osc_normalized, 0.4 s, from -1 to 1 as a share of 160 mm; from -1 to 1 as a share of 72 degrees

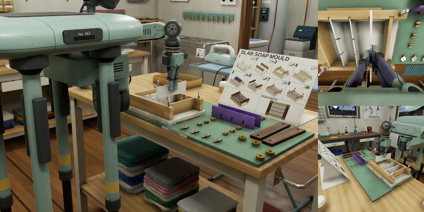R 578 11 983, 0 0 -100, -11 -99 0, 3. Base. Camera -531 -917 1354, 71 64 -31, 67 -74 1

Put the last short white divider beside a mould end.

[-0.004, 0.012, -0.022, -0.005, 0.003, 0.009, 1.00, 0.000, 0.000, 0.000]
